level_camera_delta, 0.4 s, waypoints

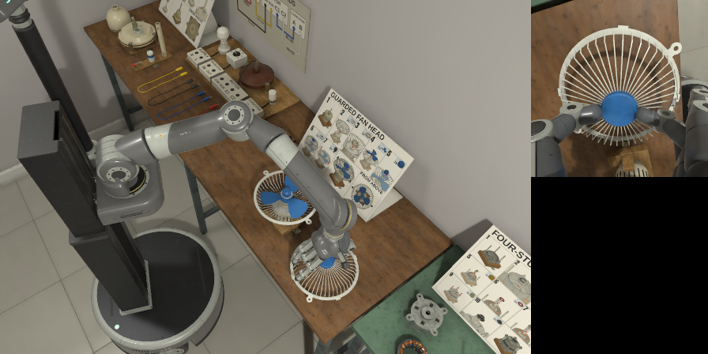R 195 1283 623, 0 100 0, -95 0 -31, 44, tips 0 -35 158, 30 106 171, 0 32 160, -30 95 176. Base. Camera 1388, 0 80 60, 100 0 0

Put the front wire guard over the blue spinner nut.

R512443479500493500485t500512495i500502499m500481492r500499500 B500500500
